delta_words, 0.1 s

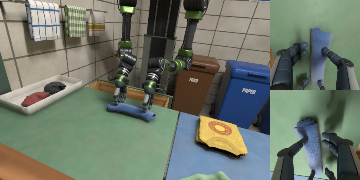R -54 424 741, -5 99 -14, 36 15 92, 38, tips 0 -28 146, 12 27 147, -12 27 147. L 97 424 689, -5 99 -14, -36 -15 -92, 39, tips 0 29 145, 12 -27 147, -12 -27 146. Base. Camera 1273, 4 43 90, 100 -8 0

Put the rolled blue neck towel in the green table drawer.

R down 20 near 1 tipaway 0t500500500i500500500m500500500 L down 20 near 1 tipaway 0t500500500i500500500m500500500
